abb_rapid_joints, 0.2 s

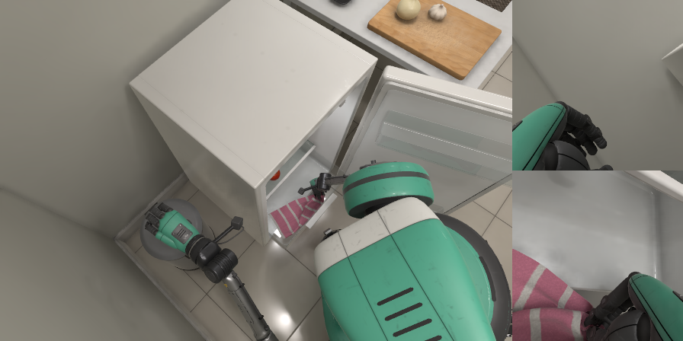R joints 5 24 2 47 22 -27 61, 177 -458 122, -19 39 -90, 21 -88 -42, 0, tips 14 41 123, 22 51 126, 4 50 125, -13 47 122, -28 49 109. L joints 78 -3 -48 89 8 -43 27, 691 -209 804, 55 -46 -70, -54 44 -72, 20, tips 15 -29 125, 21 -64 125, 4 -64 125, -12 -65 122, -28 -68 109. Torso joints 21. Camera 425 42 1637, 2 -40 -92, -100 5 -5
T_ROB_R: MoveAbsJ [5.4,23.9,1.6,46.6,22.4,-27.1,61.2], vmax, fine, tool0;
T_ROB_R: g_MoveTo 0.0;
T_ROB_R: Set_thumb [14.3,40.8,123.2];
T_ROB_R: Set_index [22.0,50.8,125.8];
T_ROB_R: Set_middle [4.0,49.7,125.1];
T_ROB_R: Set_ring [-12.5,47.2,122.0];
T_ROB_R: Set_little [-27.8,49.4,109.2];
T_ROB_L: MoveAbsJ [77.9,-2.8,-48.5,88.9,7.8,-43.0,27.2], vmax, fine, tool0;
T_ROB_L: g_MoveTo 19.7;
T_ROB_L: Set_thumb [15.2,-29.5,124.5];
T_ROB_L: Set_index [21.1,-64.0,125.3];
T_ROB_L: Set_middle [4.1,-64.3,125.3];
T_ROB_L: Set_ring [-12.5,-64.9,121.6];
T_ROB_L: Set_little [-28.1,-67.5,108.8];
Set_torso [21.2];

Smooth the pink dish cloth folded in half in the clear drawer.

T_ROB_R: MoveAbsJ [2.1,23.3,2.6,52.7,14.3,-26.2,64.2], vmax, fine, tool0;
T_ROB_R: Set_thumb [21.5,80.3,98.4];
T_ROB_R: Set_index [17.6,23.3,110.7];
T_ROB_R: Set_middle [5.1,37.5,118.0];
T_ROB_R: Set_ring [-12.5,47.1,122.0];
T_ROB_R: Set_little [-27.8,49.3,109.2];
T_ROB_L: g_MoveTo 20.3;
T_ROB_L: Set_thumb [15.0,-28.8,124.4];
T_ROB_L: Set_index [21.1,-64.2,125.4];
T_ROB_L: Set_middle [4.1,-64.0,125.8];
T_ROB_L: Set_ring [-12.5,-65.0,121.6];
T_ROB_L: Set_little [-28.0,-67.7,108.8];
